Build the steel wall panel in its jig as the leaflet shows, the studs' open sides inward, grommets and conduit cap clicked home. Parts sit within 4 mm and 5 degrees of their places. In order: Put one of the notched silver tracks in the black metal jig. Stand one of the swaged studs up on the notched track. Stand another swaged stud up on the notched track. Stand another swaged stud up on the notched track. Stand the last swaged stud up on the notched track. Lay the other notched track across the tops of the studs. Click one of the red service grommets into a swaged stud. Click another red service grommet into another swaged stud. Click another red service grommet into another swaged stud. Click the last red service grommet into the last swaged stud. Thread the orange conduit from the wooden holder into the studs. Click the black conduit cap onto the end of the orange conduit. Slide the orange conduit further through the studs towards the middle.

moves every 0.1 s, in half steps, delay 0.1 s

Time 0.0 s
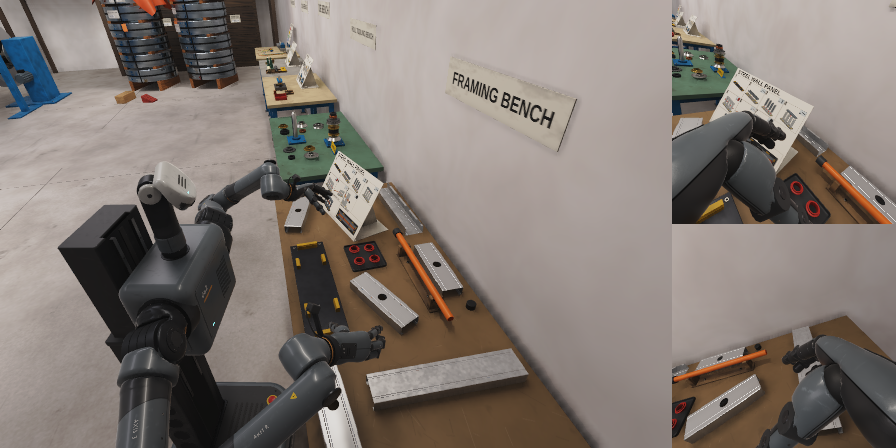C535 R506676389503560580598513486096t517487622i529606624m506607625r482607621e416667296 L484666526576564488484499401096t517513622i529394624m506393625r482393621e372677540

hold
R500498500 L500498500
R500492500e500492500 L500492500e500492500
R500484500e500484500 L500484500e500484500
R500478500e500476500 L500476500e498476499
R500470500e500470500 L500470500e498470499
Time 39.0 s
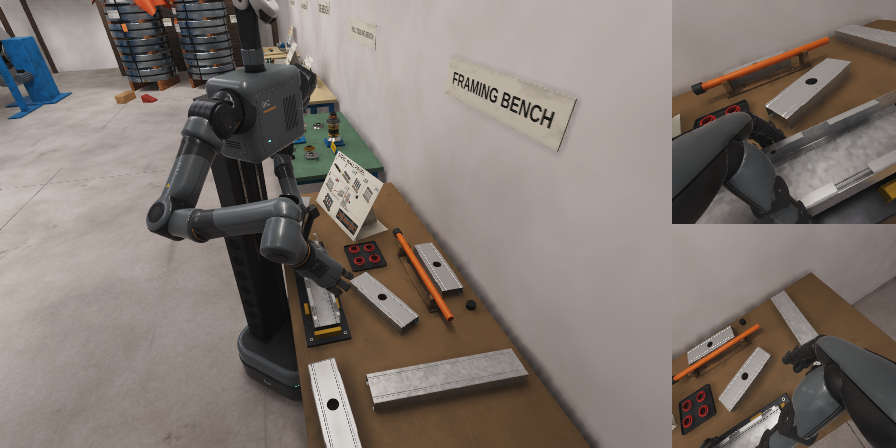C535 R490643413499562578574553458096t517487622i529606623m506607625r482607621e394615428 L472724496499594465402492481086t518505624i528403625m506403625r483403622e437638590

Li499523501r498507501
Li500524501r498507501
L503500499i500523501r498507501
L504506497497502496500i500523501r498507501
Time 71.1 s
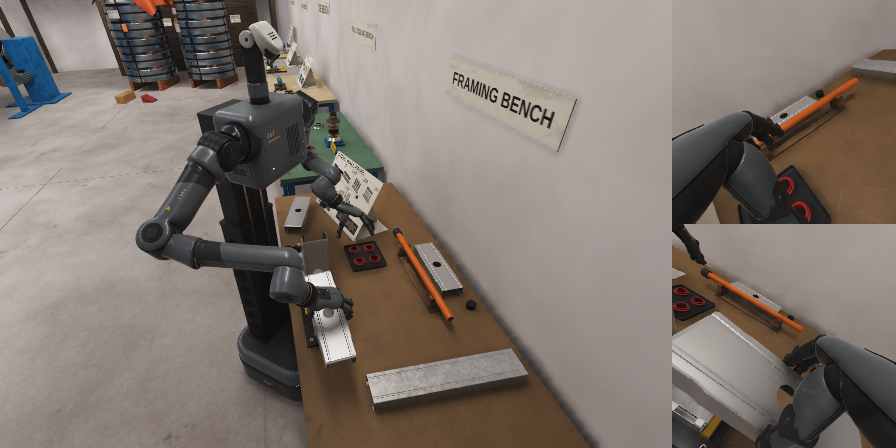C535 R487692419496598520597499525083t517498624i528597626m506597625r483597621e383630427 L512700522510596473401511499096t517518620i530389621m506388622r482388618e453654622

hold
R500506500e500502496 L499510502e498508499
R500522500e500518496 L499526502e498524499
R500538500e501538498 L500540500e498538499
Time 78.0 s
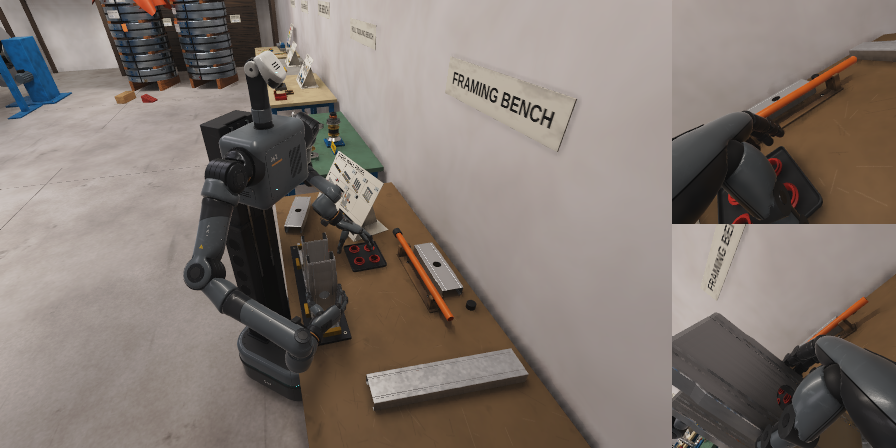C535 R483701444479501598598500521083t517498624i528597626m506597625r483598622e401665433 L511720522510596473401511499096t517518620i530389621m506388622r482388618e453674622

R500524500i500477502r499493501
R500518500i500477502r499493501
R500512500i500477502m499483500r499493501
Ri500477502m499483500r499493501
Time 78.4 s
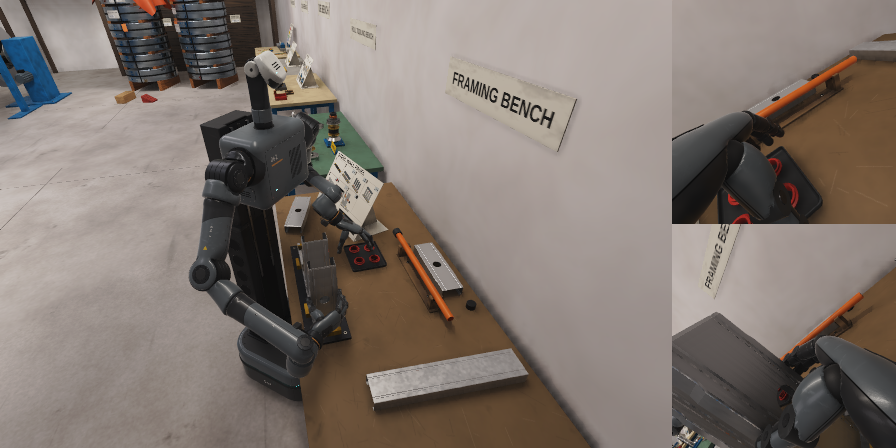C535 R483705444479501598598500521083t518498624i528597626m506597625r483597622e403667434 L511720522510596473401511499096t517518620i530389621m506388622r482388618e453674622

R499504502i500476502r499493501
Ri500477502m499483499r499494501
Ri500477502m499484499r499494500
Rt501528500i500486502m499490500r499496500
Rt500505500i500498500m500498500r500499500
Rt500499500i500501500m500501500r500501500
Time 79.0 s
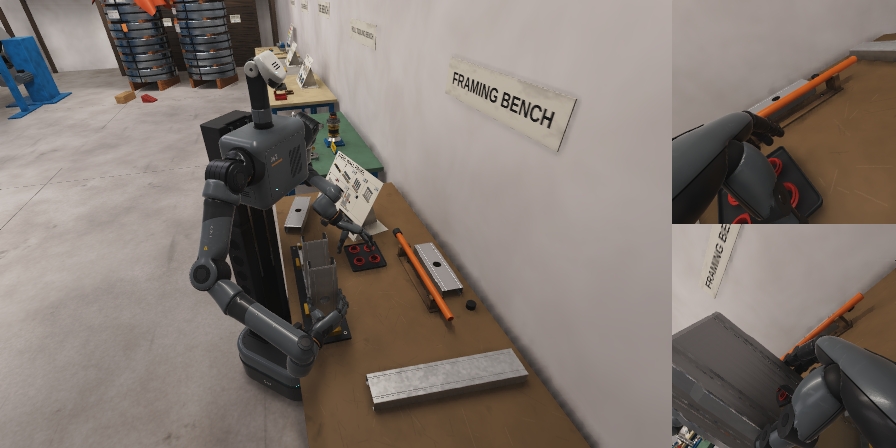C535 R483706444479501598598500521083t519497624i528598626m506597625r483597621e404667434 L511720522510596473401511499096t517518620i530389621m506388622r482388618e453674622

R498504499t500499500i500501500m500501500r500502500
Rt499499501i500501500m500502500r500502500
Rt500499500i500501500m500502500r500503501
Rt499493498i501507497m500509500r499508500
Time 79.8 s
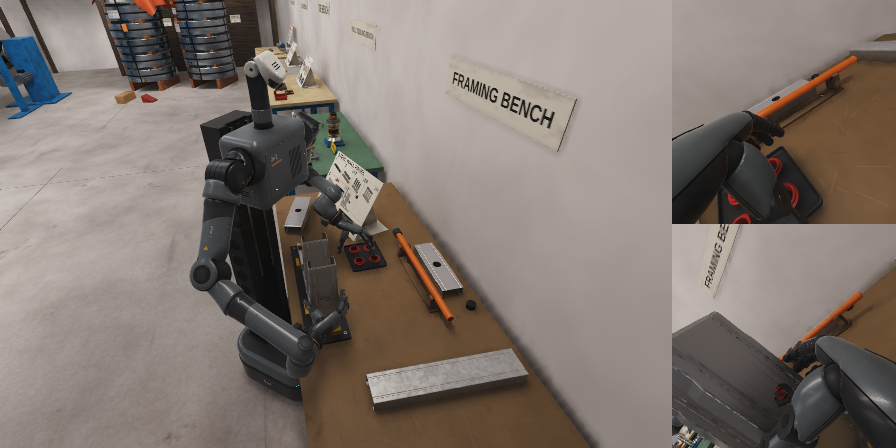C535 R483706444479501598598500521096t517486621i529609621m506608624r482607621e404667434 L511720522510596473401511499096t517518620i530389621m506388622r482388618e453674622

Ri500498502
R502500492t500496498i500503499m500504498r500504497
R508498470
R512494449
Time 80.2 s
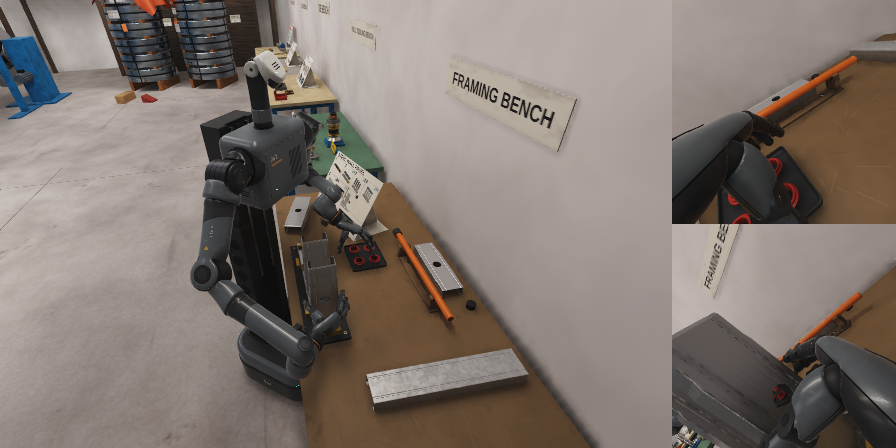C535 R483706442479501598598500521096t517484621i529609622m506610623r482609619e405667434 L511720522510596473401511499096t517518620i530389621m506388622r482388618e453674622

R514486437i500501499
R512482445r500501500
R508488470498500499500
hold
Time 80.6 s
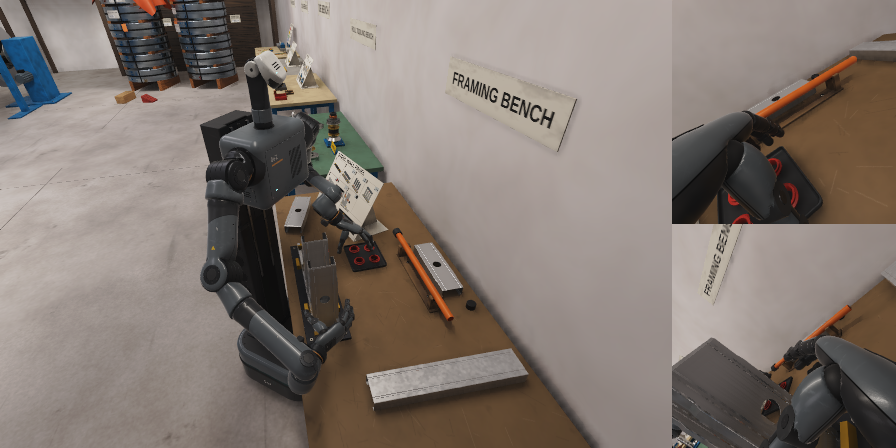C535 R486703430479501598598500521096t517482619i530611621m506612622r481612618e413665430 L512720522510596473401511499096t517518620i530389621m506388622r482388618e453674622

hold
hold
L514490492505494496500
L529480484508486490500
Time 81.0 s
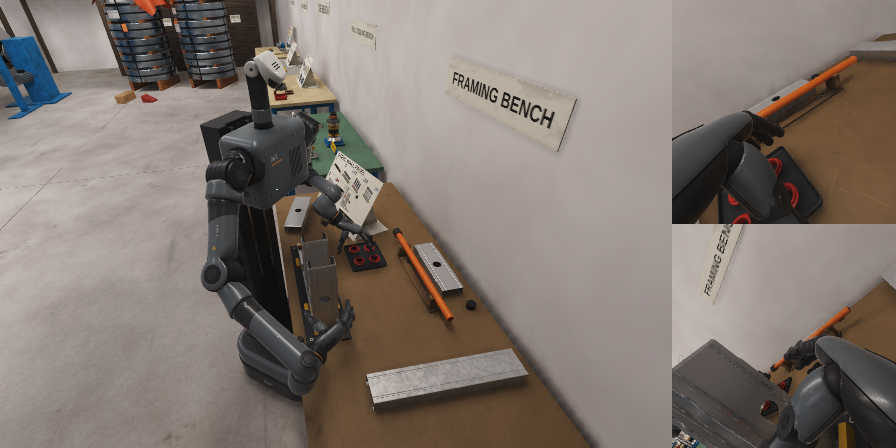C535 R486703430479502598598500521096t517482619i530611621m506612622r481612618e414664430 L512720522511596473401511499096t517518620i530389621m506388622r482388618e453674622

L536474481511480483500
L534470480515478481500
L537464479517476482500
L543462480520474484500
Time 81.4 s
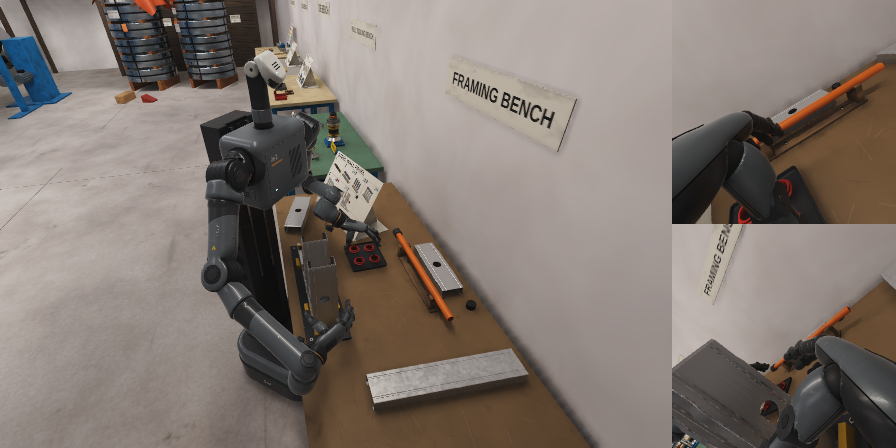C535 R486703430479502598598500521096t517482619i530611621m506612622r481612618e414664430 L520713518525595485404523486096t517518620i530389621m506388622r482388618e453680610

R500500500 L558458477524476490500e558532411
L573454479525478500500e579526407
L586458481524484511500e574514404
L594466483519490520500e567504407
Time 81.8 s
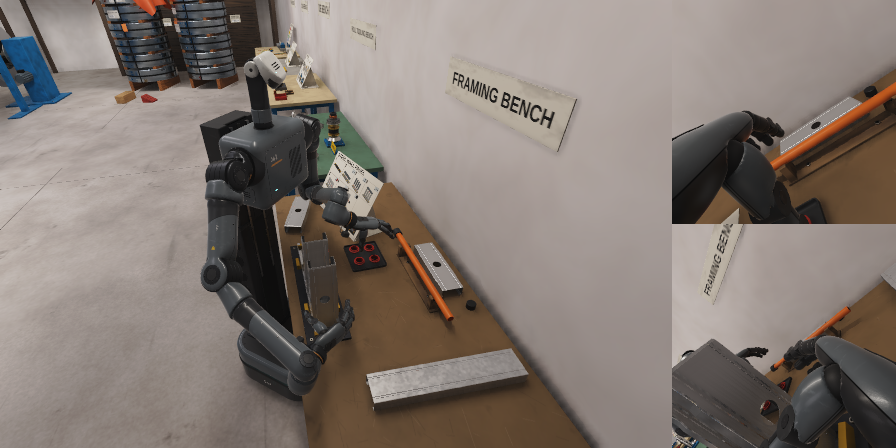C535 R486703430479502598598500521096t517482619i530611621m506612622r481612618e414664430 L534704514531595506409531474096t517518620i530389621m506388622r482388618e463686591

L601474487514496524500
L602484493507500524500
L605496496501504523500
L607506497497506521500
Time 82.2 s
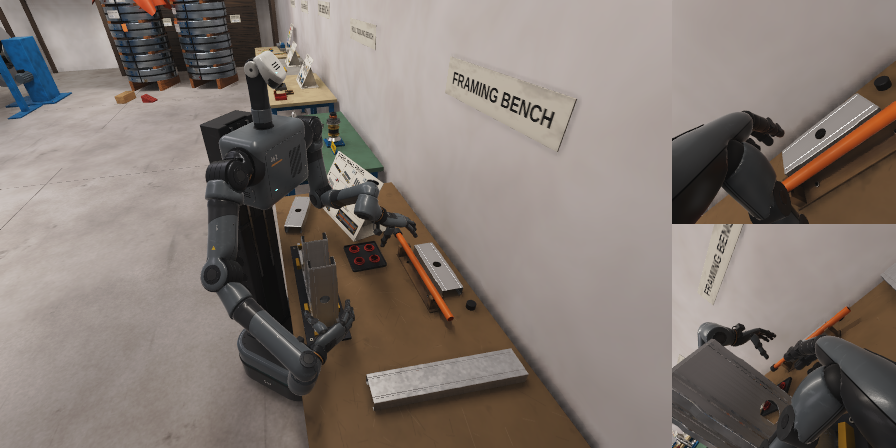C535 R486703430479502598598500521096t517482619i530611621m506612622r481612618e414664430 L555700512513598516405517474096t517518620i530389621m506388622r482388618e478686573

L605516501493506517500
L602526502489508512500
L597538503487508507500
L591548505486506504500
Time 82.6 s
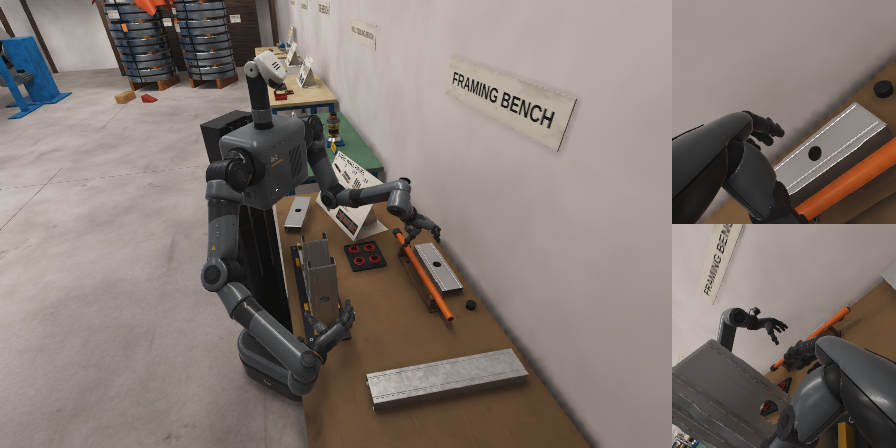C535 R486703430479502598598500521096t517482619i530611621m506612622r481612618e414664430 L577704511500599511402503478096t517518620i530389621m506388622r482388618e491682565

L581562506487504499500
L570572507486504497500
L544572506490502494500
L522558505494500494500
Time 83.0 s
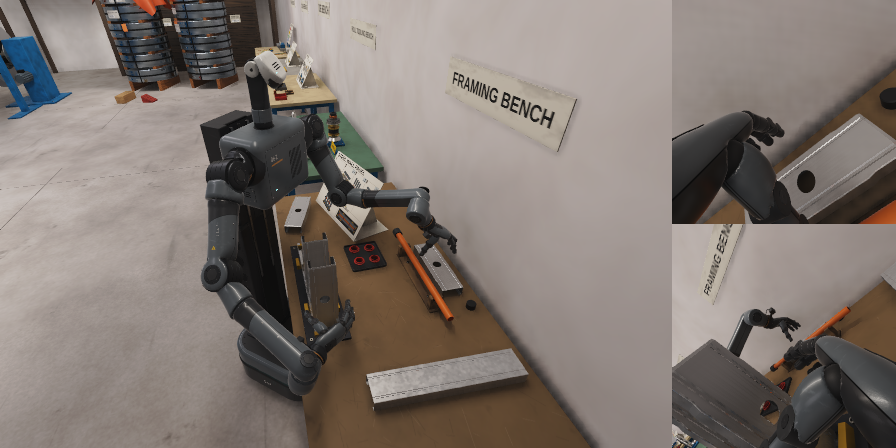C535 R486703430479502598598500521096t517482619i530611621m506612622r481612618e414664430 L593717512499600503402499482096t517518620i530389621m506388622r481388618e499678564

L507536504
hold
L501502503
hold
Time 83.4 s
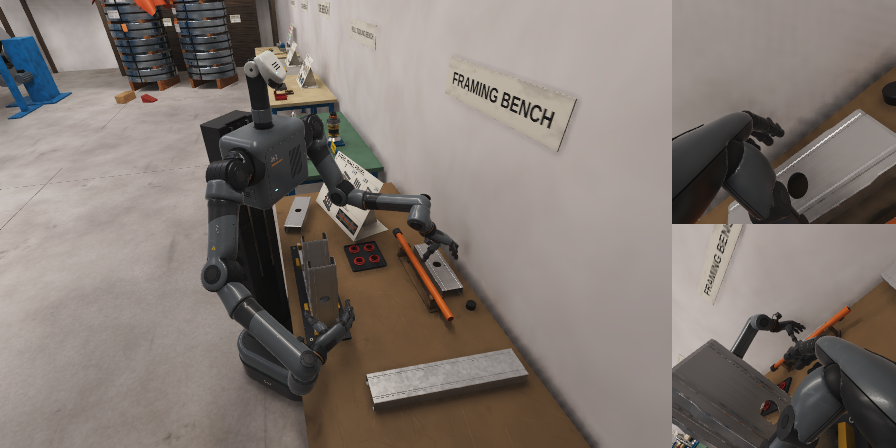C535 R486703430479502598598500521096t517482619i530611621m506612622r481612618e414664430 L595724512500600501402501482096t517518620i530389621m506388622r482388618e499678564

hold
hold
L500522500
L502544501
L501546503
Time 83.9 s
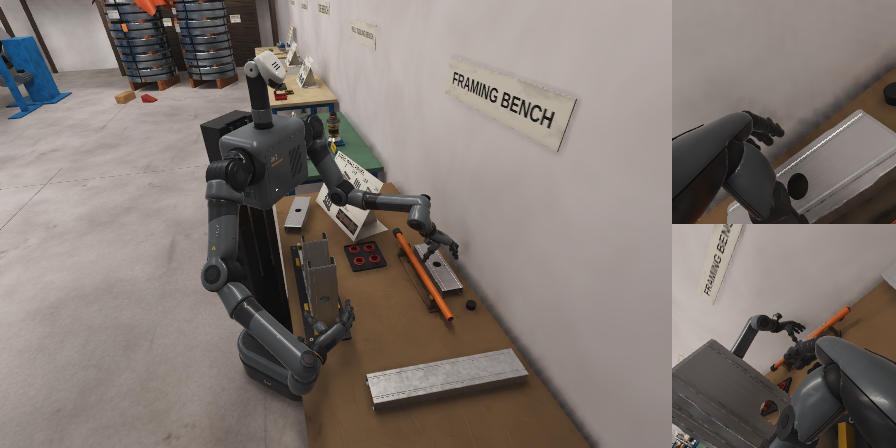C535 R486703430479502598598500521096t517482619i530611621m506612622r481612618e414664430 L595725512501600501402501481096t517518620i530389621m506388622r482388618e499678565

L502538501
L500528500
L500516500
hold
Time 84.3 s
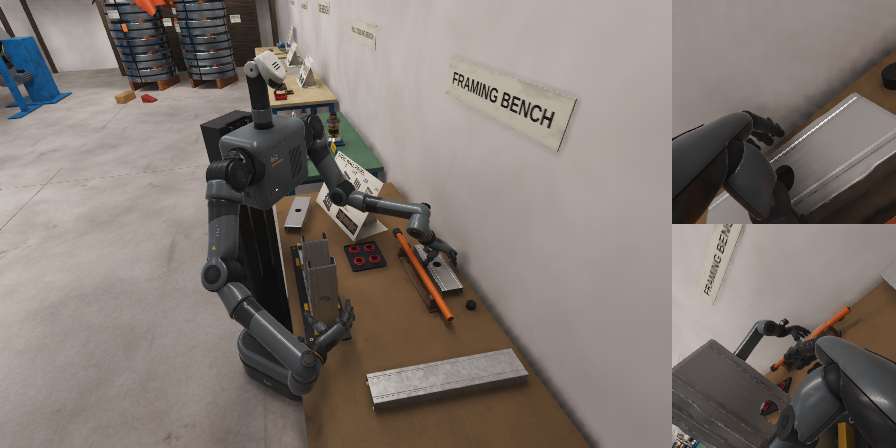C535 R486703430479502598598500521096t517482619i530611621m506612622r481612618e414664430 L596734512501600501402501481096t517518620i530389621m506388622r482388618e500678564

hold
Lt500496502i499505503m500504502r500502501
Lt500493503i499507503m500506502r500504503
Lt500493503m500506502
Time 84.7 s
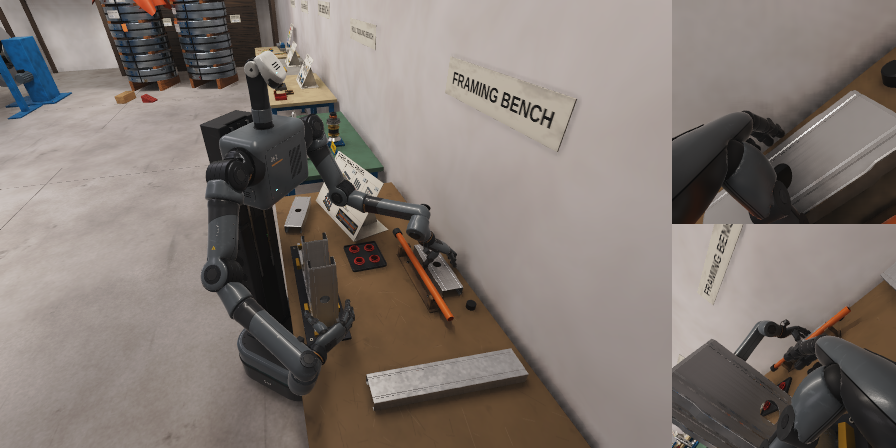C535 R486703430479502598598500521096t517482619i530611621m506612622r481612618e414664430 L596735512501600501402501481096t517517620i529391622m506390623r482389619e500678564

Lt499494502i500504502m500505501r500505502
Lt499496501m500504500r501506501
Lt500501500i500502501m500505500r501506500
Li500504500m500505500r500505500
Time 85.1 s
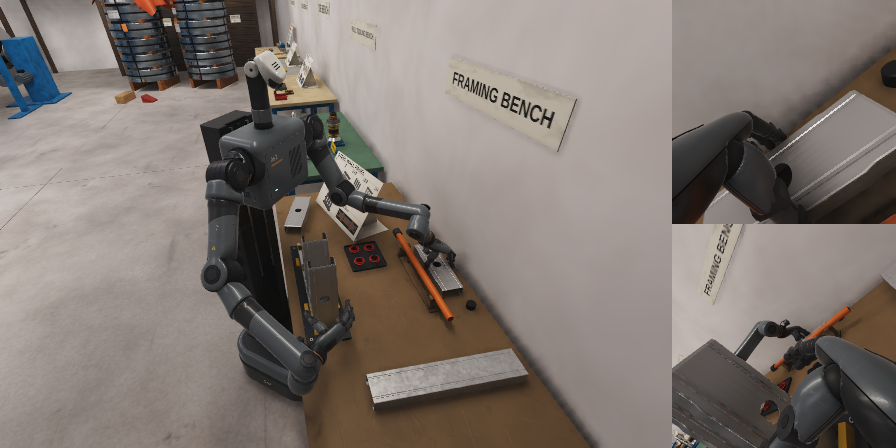C535 R486703430479502598598500521096t517482619i530611621m506612622r481612618e414664430 L596735512501600501402501481096t517511623i529397625m506396624r482396621e500678564

Lt500502499i500504500m500506500r500504500
Li500504500m500505500r500505500
Li500504500m500505500r500505500
Li500505500m500506500r500505500
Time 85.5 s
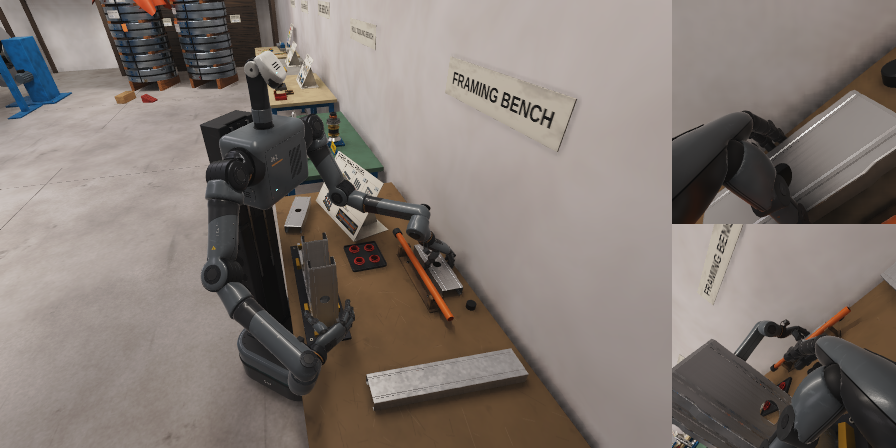C535 R486703430479502598598500521096t517482619i530611621m506612622r481612618e414664430 L596735512501600501402501481094t517513621i528402625m506403624r483402621e500678564

Lm500505500r500505500
Li500501500m500501500r500505500
Lt500480505i500507501m500504500r500505500
L498500499t501462505i499517501m500509500r500504500
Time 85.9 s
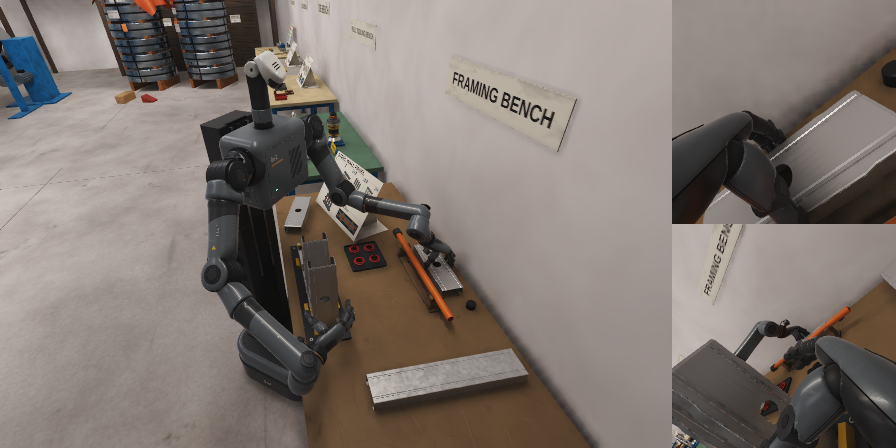C535 R486703430479502598598500521096t517482619i530611621m506612622r481612618e414664430 L596735512501600501402501481090t517513622i528406625m506406624r483407621e500678564

Lt502449501i498525499m500514499r500507500
Lr501508500
Lt502452500i498527499m500517499
hold
R500500500
hold
L502500501
L502488501
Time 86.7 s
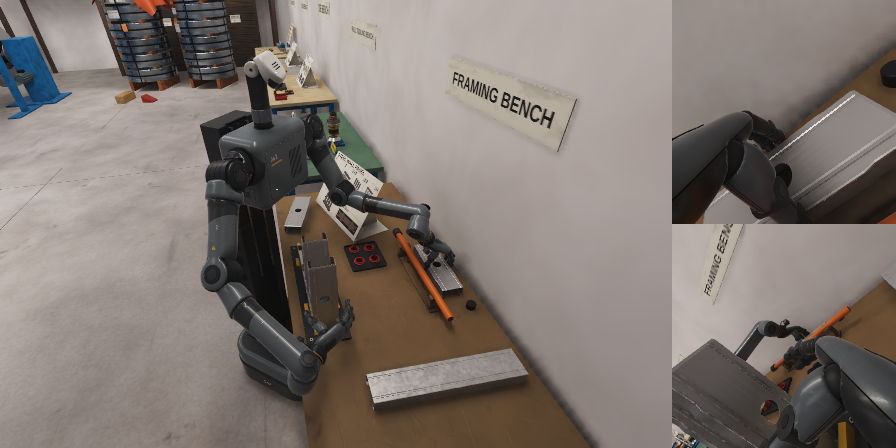C535 R486703430479502598598500521096t517482619i530611621m506612622r481612618e414664430 L595735512501600501402501481084t516507624i528407625m506407625r483407621e500678564

L500472500
L500452500
L498438499
L500436500
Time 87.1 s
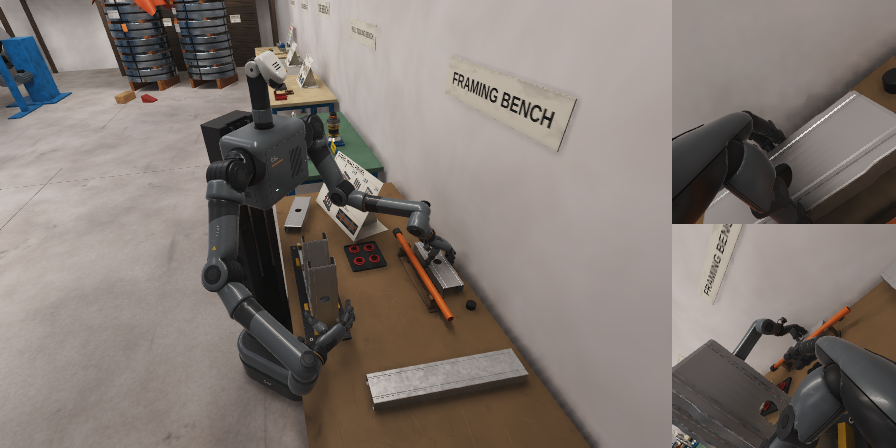C535 R486703430479502598598500521096t517482619i530611621m506612622r481612618e414664430 L596729512501600501402501481084t516507624i528407625m506407625r483407621e499678565

L500444500
L500466500
hold
hold
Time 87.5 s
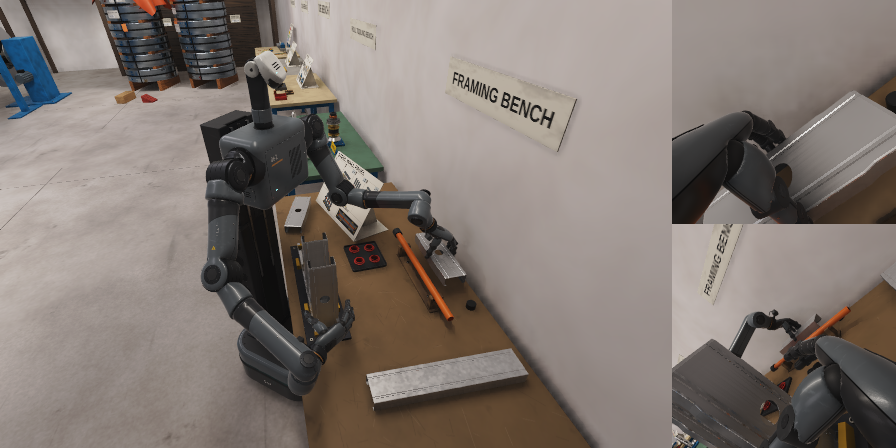C535 R486703430479502598598500521096t517482619i530611621m506612622r481612618e414664430 L595719512501600501402501481084t516507624i528407625m506407625r483407621e499678565

Lt503453500r500509501
R499492502e501490498 L499490502e505492507
R499482502e501478498 L499480502e505480507
R500470500e501468498 L500468500e502468501
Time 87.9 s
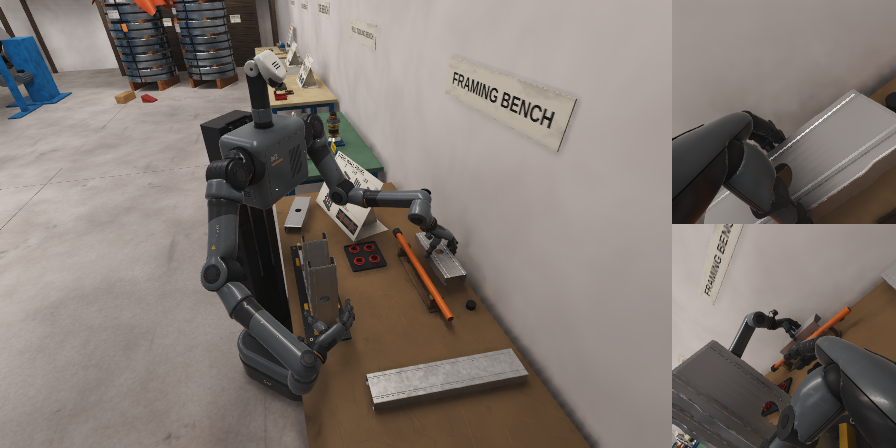C535 R486702430479502598598500521096t517482619i530611621m506612622r481612618e414664429 L596717512501600501402501481084t517507624i528407625m506407625r483407621e500677565

R498458499e498462499 L498456499e501462498
R498448499e494458499 L498446499e502458501
R497450501e494456499 L499448502e502458501
R499456502e498458499 L500454500e500458500
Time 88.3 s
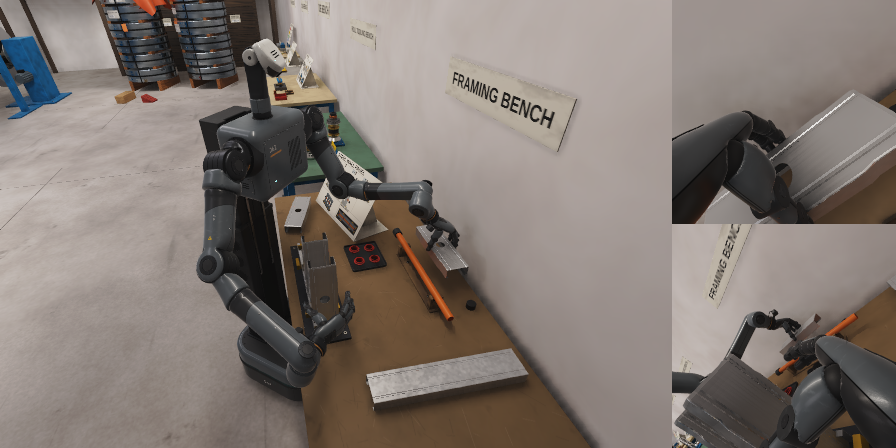C535 R486693430479502598598500521096t517482619i530611621m506612622r481612618e413656429 L595708512501600501402501481084t517507624i528407625m506407625r483407621e500670566

R499460502e502460501 L500458500e500458500
R500456500e500458500 L500454500e500458500
R498458499e500458500 L500456500e500458500
R498460499e503458499 L498458499t503454500r500508500e500460500
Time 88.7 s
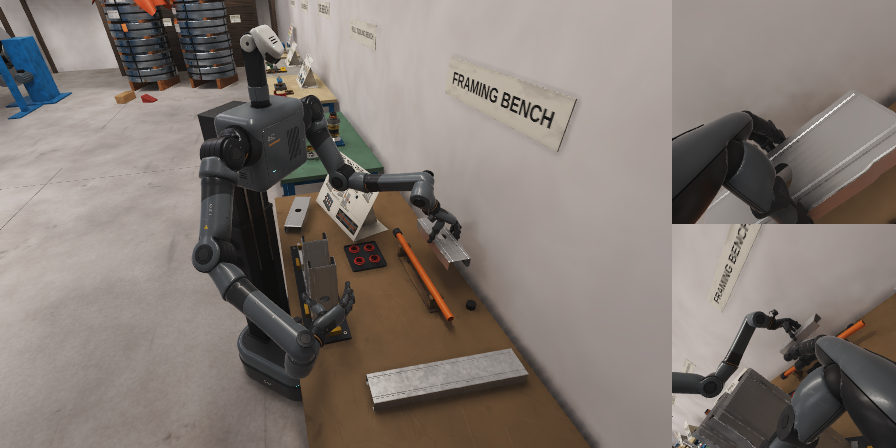C535 R486683430479502598598500521096t517482619i530611621m506612622r481612618e413646429 L596698512501600501402501481084t517507624i528407625m506407625r483407621e500660565

R499460502e502460501 L497458501e500460500
R499456502e500458500 L499454502e500458500
R499456502e500458500 L500456500e500458500
R500458500e503458499 L500456500e500458500
